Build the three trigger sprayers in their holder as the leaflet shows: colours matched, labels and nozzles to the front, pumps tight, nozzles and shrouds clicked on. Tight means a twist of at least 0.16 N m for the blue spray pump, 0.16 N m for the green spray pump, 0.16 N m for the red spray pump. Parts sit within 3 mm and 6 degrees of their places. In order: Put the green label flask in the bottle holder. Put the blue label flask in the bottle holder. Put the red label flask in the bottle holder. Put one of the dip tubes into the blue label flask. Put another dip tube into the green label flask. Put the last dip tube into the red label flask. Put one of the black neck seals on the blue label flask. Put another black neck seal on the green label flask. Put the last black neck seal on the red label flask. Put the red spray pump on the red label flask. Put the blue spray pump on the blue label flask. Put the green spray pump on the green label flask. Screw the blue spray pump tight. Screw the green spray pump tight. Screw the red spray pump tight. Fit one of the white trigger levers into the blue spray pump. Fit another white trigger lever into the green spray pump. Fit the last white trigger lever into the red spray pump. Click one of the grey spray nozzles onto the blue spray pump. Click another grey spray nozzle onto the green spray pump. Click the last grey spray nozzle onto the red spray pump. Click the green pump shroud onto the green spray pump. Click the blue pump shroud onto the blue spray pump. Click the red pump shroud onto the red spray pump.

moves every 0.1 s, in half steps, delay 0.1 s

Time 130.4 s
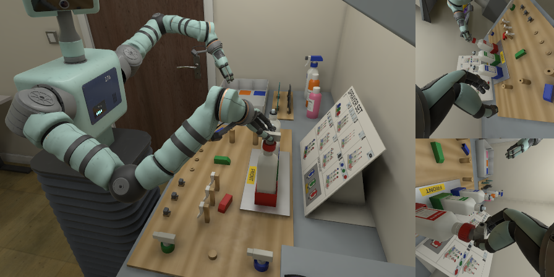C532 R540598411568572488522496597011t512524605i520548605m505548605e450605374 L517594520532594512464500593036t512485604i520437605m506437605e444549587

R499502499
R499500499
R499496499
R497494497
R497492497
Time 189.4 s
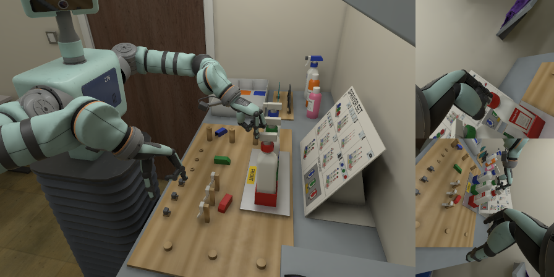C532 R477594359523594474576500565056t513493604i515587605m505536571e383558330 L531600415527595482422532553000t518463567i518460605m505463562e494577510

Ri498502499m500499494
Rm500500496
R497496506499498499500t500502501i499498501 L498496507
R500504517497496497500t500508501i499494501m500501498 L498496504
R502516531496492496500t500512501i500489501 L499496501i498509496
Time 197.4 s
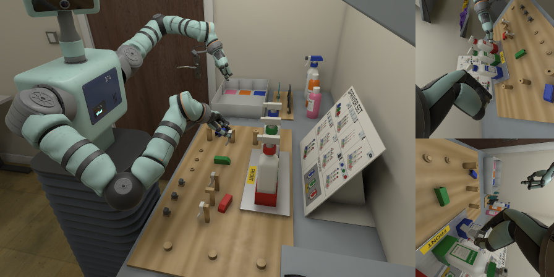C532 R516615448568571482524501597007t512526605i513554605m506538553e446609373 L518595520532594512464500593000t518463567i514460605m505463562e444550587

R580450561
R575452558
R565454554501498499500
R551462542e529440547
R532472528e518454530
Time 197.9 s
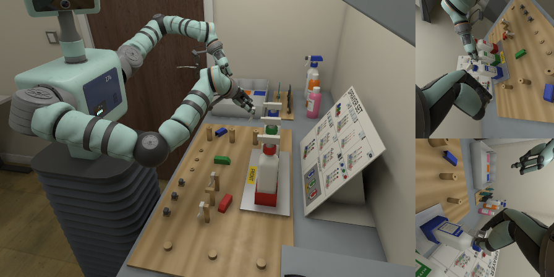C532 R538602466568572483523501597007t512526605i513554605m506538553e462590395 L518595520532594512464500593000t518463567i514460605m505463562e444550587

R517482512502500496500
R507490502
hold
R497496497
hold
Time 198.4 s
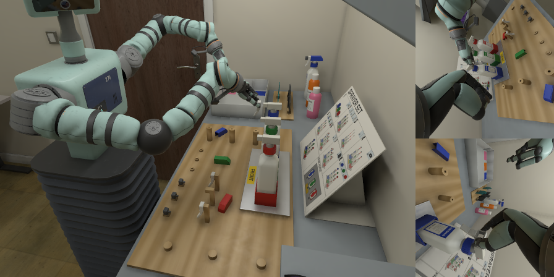C532 R541600468569571483523500597007t512526605i513554605m506538553e463588398 L517595520532594512464500593000t518463567i514460605m505463562e444550587

hold
hold
Rt502508498
hold
R497496494
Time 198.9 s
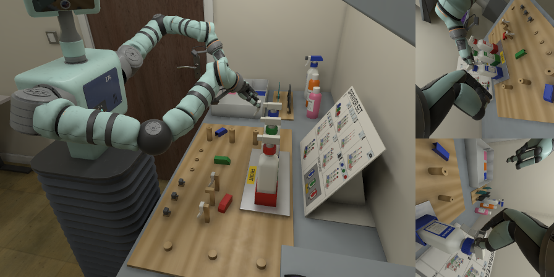C532 R541600468569571483523500597007t513526605i513554605m506538553e463588397 L518595520532594512464500593000t518463567i514460605m505463562e444550587

hold
hold
hold
R499496499
R500496497
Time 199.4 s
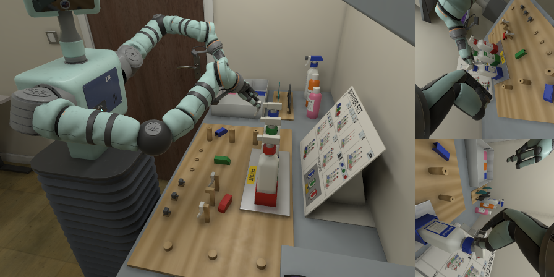C532 R541600468569571483523500597007t514526605i513554605m506538553e463588397 L518595520532594512464500593000t518463567i514460605m505463562e444550587

R503496492
R506496489
R507494493499500501500
R509494495
R511496495500500503500
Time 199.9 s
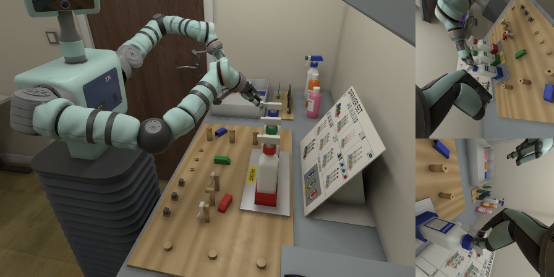C532 R543600466568571483523501597007t514526605i513554605m506538553e463587397 L518595520532594512464500593000t518463567i514460605m505463562e444550587

R514496495
R516494493501500501500t500509497
R516494493503500503500
R511496495
R504496496
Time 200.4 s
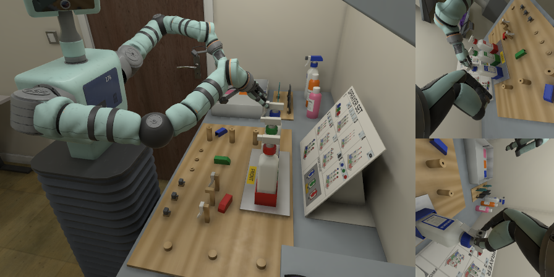C532 R548600465566573484523500597007t513527605i513554605m506538553e464584400 L518595520532594512464500593000t518463567i514460605m505463562e444550587

R500496497500500500500
hold
R493498498499500499500
R489498500499500496500
R484500501500502494500
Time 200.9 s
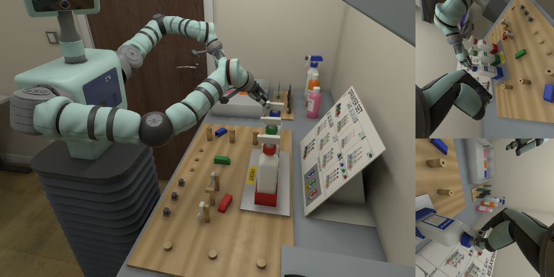C532 R548600465567573484523501597007t513527604i513554605m506538553e464584400 L518595520532594512464500593000t518463567i514460605m505463562e444550587

R483500502500500494500
R487498501
R493496498499500499500
hold
hold
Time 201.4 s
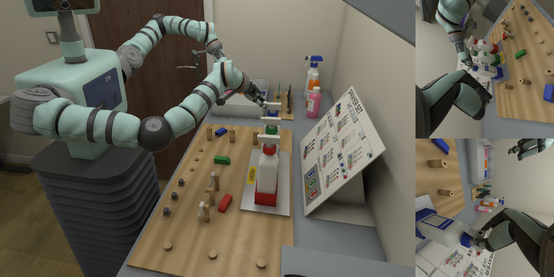C532 R546600466569570483523501597007t513527604i513554605m506538553e464586398 L517595520532594512464500593000t518463567i514460605m505463562e444550587

hold
hold
Rt500504499i501496499
Rt499500500i500499500
Rt500499500i500501500
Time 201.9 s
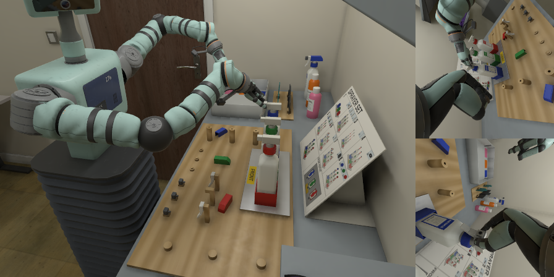C532 R546600466569570483523501597008t513526604i513555605m506538553e464586398 L518595520532594512464500593000t518463567i514460605m505463562e444550587

Rt500498500i500502500
Rt500498500i500502500
Rt500497500i500503500
Rt500492500i500507500m500499504
Rm500500505
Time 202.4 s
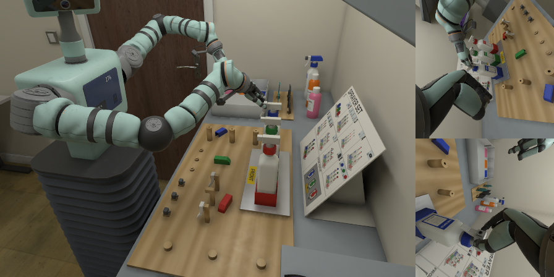C532 R546600466569570483523501597013t513523605i513558606m506538553e464586398 L518595520532594512464500593000t518463567i514460605m505463562e444550587

Ri500503500m500500506
Rm500500505
Rm500499504
Rm500499503
R494494500
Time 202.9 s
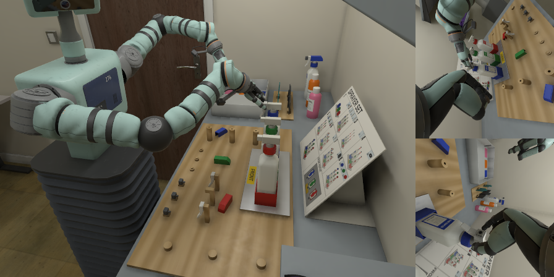C532 R546600466569570483523501597021t513516605i513563606m506536561e464586398 L518595520532594512464500593000t518463567i514460605m505463562e444550587

R487488501
R473486495
R454490486
R436508473
R420528457
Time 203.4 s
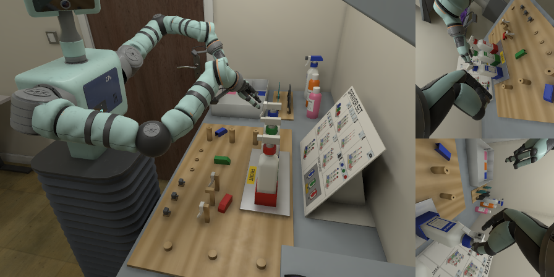C532 R538598464569570483523501597021t513516605i513563606m506536562e463587394 L518595520532594512464500593000t518463567i514460605m505463562e444550587

R414546444501502501500
R414560436
R415568434
R418572434
R421574434
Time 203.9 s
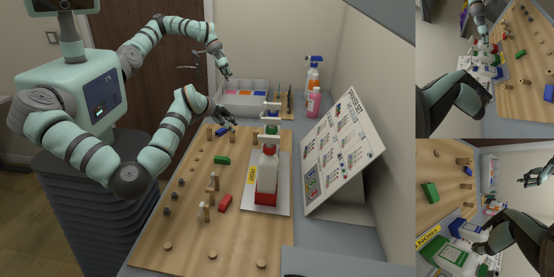C532 R516614448569570483524500597021t513516605i513563606m506536562e451603374 L517595520532594512464500593000t518463567i514460605m505463562e444550587

R422576433
R424572434
R428566439499502501500
R442554450
R460536466
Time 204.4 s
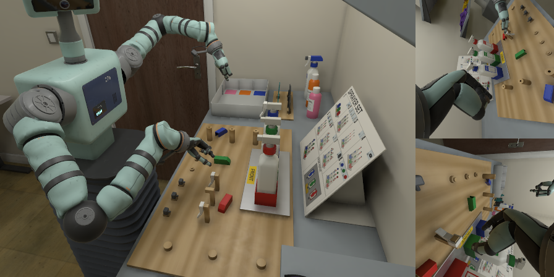C532 R496633431569570482525500597021t513516605i513563606m506536562e428615356 L517594520532594512464500593000t518463567i514460605m505463562e444550587

R476520481
hold
hold
hold
hold
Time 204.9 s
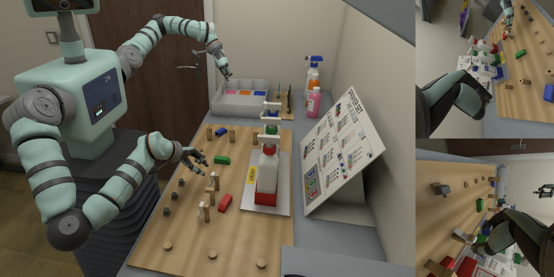C532 R492637428569570482525501597021t513516605i513563606m506536562e420617352 L518595520532594512464500593000t518463567i514460605m505463562e444550587

hold
hold
hold
R497498500
hold
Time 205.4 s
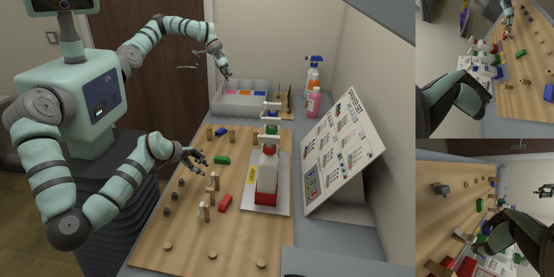C532 R492637428569570482525501597021t513516605i513563606m506536562e420617352 L517595520532594512464500593000t518463567i514460605m505463562e444550587

hold
R501500499
R506506497
R511512497
R517516495
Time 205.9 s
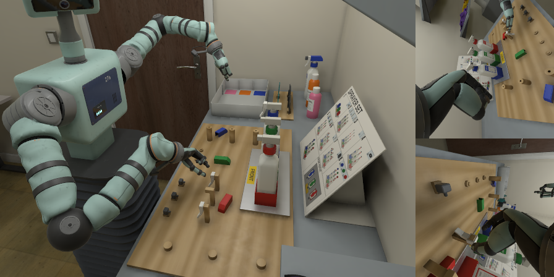C532 R493639428569570482525501597021t513516605i513563606m506536562e420617352 L517595520532594512464500593000t518463567i514460605m505463562e444550587

R519518493
R517518495
R511512497501498499500
R506504497
R502500496500500500500
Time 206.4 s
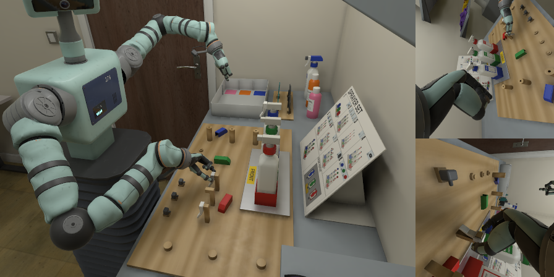C532 R498644427569570483524500597021t513516605i513563606m506536562e421618353 L518595520532594512464500593000t518463567i514460605m505463562e444550587

hold
R497498500
hold
Rt500503500i500496500
Rt500505500i500494500
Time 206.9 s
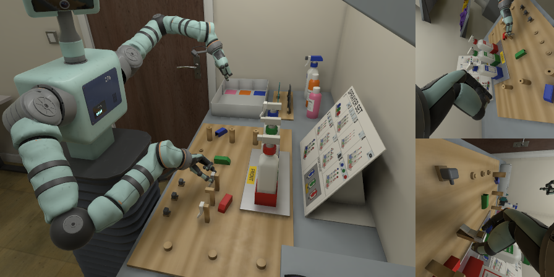C532 R498644427569571483524500597020t513517605i513562606m506536562e421618353 L517595520532594512464500593000t518463567i514460605m505463562e444550587

Rt500505500i500494500
Rt500505500i500494500
Rt500505500i500494500
Rt500505500i500494500
Rt500504500i501493500
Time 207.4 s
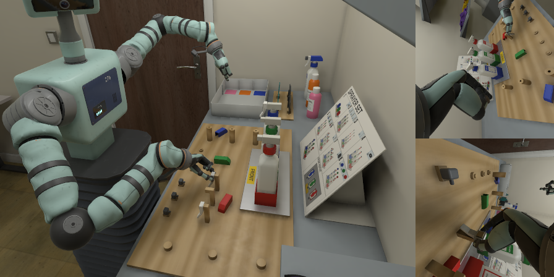C532 R498644427569571483524500597009t513523605i513554606m506536562e421618353 L517595520532594512464500593000t518463567i514460605m505463562e444550587

Rt500503499i500495498
Rt500507498i501491497m500500498
Rt500508497i501491496m500500497
Rt501510497i502490497
R493496498m500500497
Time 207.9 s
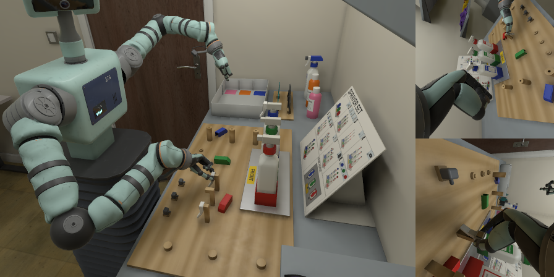C532 R498644427569571483524500597008t513524604i513552605m506536559e421618354 L518595520532594512464500593000t518463567i514460605m505463562e444550587

R489496500t501509498m500500497
R480498502
R474496505m500500497
R476484509
R481468515
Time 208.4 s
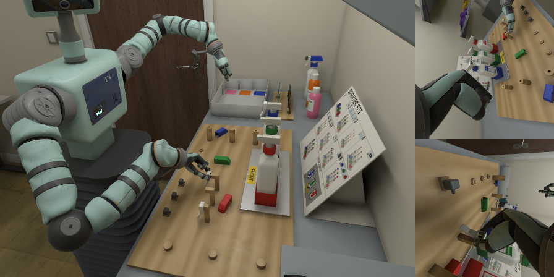C532 R494643428569570483524500597008t513524604i513552606m506536556e419619353 L517595520532594512464500593000t518463567i514460605m505463562e444550587

R498448524m500501498
R519430529500498500500
R543420528
R562416524501498501500e574452526
R573418519
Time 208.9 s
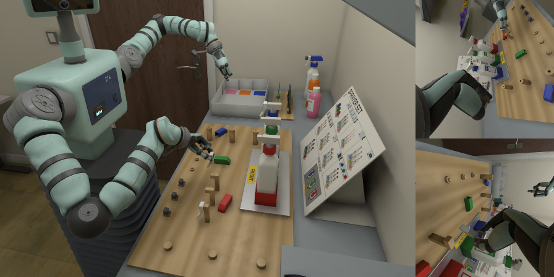C532 R500627435569571483523500597008t513524604i513552606m506537553e430614357 L518595520532594512464500593000t518463567i514460605m505463562e444550587

R579422513500498500500
R583426512
R586430512500498497500
R580438512
R570448510501498499500
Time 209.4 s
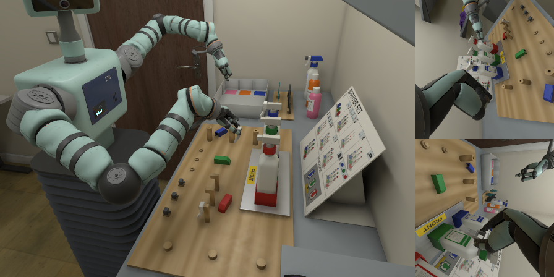C532 R526606440569571484522501598008t513524604i513552606m506537553e451595368 L518595520532594512464500593000t518463567i514460605m505463562e444550587

R551462507
R530476505
R511488500
hold
R497496497
